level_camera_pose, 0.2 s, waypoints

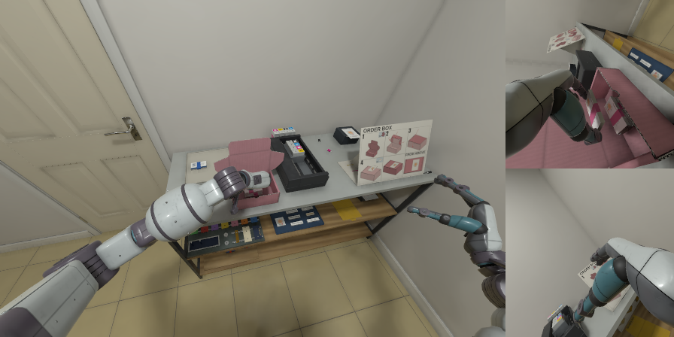R 548 427 313, -53 13 84, 76 -37 54, 119, tips 21 -14 152, 30 130 154, 6 130 154. L 9 577 508, -16 70 69, -98 -1 -21, 58, tips 20 -5 153, 21 -110 155, 9 -55 79. Base. Head 0 45. Camera 699, 0 70 71, 100 0 0
R637607328447513584576463554119t500500500i500500500m500500500 L502644377484570569402499479058t500500500i500500500m500500500 B500500500 E500500

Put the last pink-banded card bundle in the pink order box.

L501650380484570569402499479042t500490500i501510500
